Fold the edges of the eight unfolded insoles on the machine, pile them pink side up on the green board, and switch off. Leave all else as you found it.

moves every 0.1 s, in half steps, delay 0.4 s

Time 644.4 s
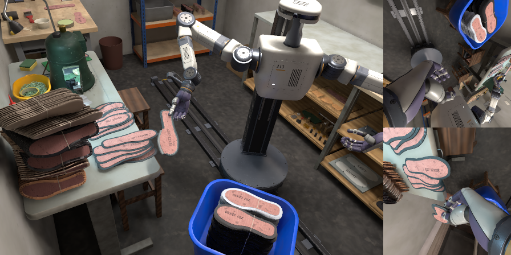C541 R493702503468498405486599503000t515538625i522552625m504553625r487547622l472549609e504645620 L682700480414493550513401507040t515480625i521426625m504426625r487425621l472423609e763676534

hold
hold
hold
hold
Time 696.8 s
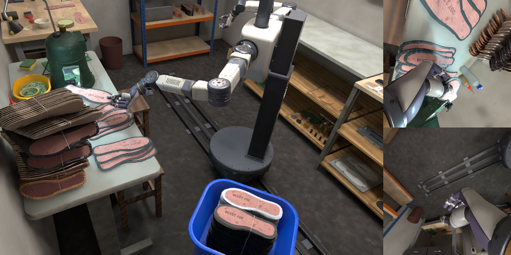C541 R569705801426530560524595481022t515529624i521565626m505565626r488565621l472568609e674662752 L422700522402488487510402517000t514462624i521445625m504449624r487452621l473450609e544668503

L490502475500516500500
L489500477500516500500
L488498481500514500500
L489498482500512500500t504487495
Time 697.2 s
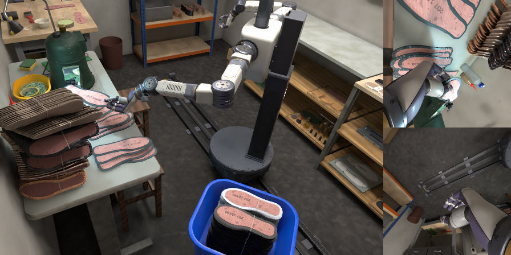C541 R569705801426530560524595481022t515529624i521565626m505565626r488565621l472568609e673661752 L420700517401488500512402516000t514462624i521445625m504449624r487452621l473450609e547669502

L490502486500510500500
L490500486500510500500
L490500486500510500500
L490500486500510500500
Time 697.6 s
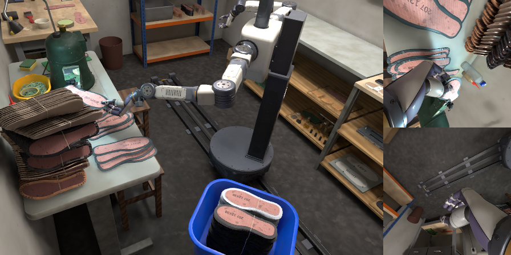C541 R569705801426530560524595481022t515529624i521565626m505565626r488565621l472568609e673661752 L418700512401488510514402515000t514462624i521446625m504449624r487452621l473450609e548668501

L492500487500510500500
L491500488500510500500
L493500489500508500500
L493500491500508500500
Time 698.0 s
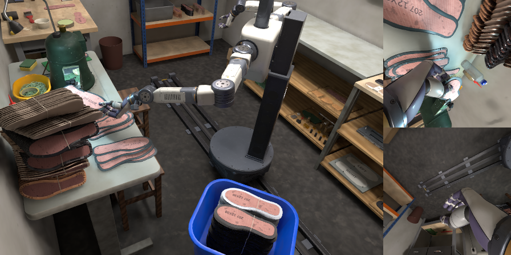C541 R569705801426530560524595481022t515529624i521565626m505565626r488565621l472568609e673661752 L416700510402488517515402514000t515462624i521446625m504449624r487452621l473450609e546668502

L493500491500508500500
L493500491500508500500
L493500491500506500500
L493500491500508500500
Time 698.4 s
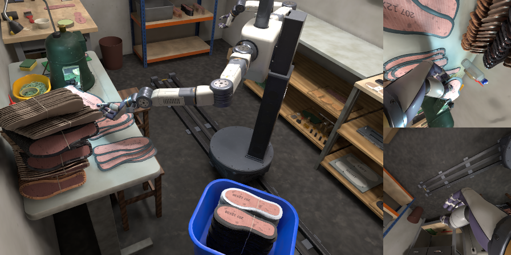C541 R569705801426530560524595481022t515529624i521565626m505565626r488565621l472568609e673661752 L414700508403488522516402513000t515462624i521446625m504449624r487452621l473450609e545668502

L491502488500510500500
L489500488500510500500
L489502488500510500500
L491500488500512500500
